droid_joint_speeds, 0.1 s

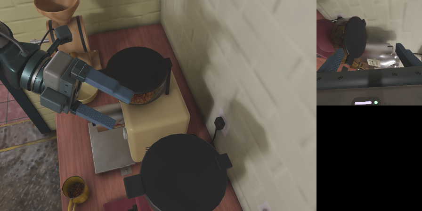R joints 15 8 6 90 -70 74 2, 510 -282 557, 8 -92 -37, 3 -37 93, 110. Torso joints 585. Camera 314 -438 933, 52 20 -83, 39 -92 2

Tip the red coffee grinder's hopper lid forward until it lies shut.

[0.00, 0.00, 0.00, -0.01, 0.00, 0.00, -0.01, 0.00, 0.000]
